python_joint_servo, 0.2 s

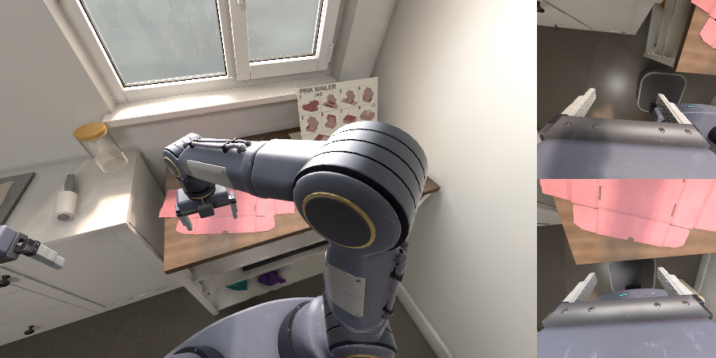R joints -66 34 -33 94 1 69 35, 376 29 924, 0 0 -100, 0 -100 0, 110. L joints 17 -3 -3 98 -19 79 -17, 336 402 975, 0 0 -100, 0 -100 0, 110. Torso joints 388. Base. Head -18 47. Camera 47 -23 1402, 65 -21 -73, -31 -95 0
right.servo_j([-1.143, 0.586, -0.570, 1.645, 0.021, 1.199, 0.612])
right.gripper.move(0.110)
left.servo_j([0.300, -0.055, -0.044, 1.706, -0.337, 1.381, -0.297])
left.gripper.move(0.110)
torso.move(0.388)
base.move(0.000, 0.000, 0.000)
head.move(-0.314, 0.819)

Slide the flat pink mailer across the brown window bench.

right.servo_j([-1.044, 0.629, -0.581, 1.585, 0.029, 1.195, 0.564])
right.gripper.move(0.070)
left.servo_j([0.254, -0.059, 0.002, 1.789, -0.322, 1.261, -0.224])
left.gripper.move(0.070)
head.move(-0.311, 0.819)
